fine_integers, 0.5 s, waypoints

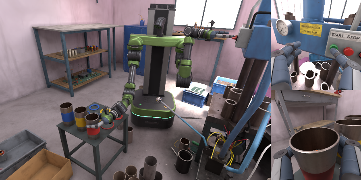R 823 -420 516, 43 -90 -5, -90 -43 0, 60, tips 0 -38 146, 12 39 147, -12 39 147. L 452 408 1010, 7 100 0, 100 -7 0, 79, tips 0 49 146, 12 -48 147, -12 -47 147. Base. Camera 1541 -83 1119, -89 -7 -45, -10 99 4
82257,-41984,51576,15791,-9909,14974,6026,0,-3848,14561,1152,3885,14669,-1151,3892,14663,45185,40758,100953,-12645,-11743,-12624,7946,0,4879,14554,1152,-4805,14688,-1152,-4748,14660,0,0,0

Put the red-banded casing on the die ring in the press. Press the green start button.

82671,-42798,51531,15818,-9903,14982,1767,0,284,13144,1151,390,13828,-1152,349,13751,45294,41103,101040,-12648,-11730,-12651,7980,0,4906,14553,1151,-4803,14642,-1152,-4754,14671,-8,1,2
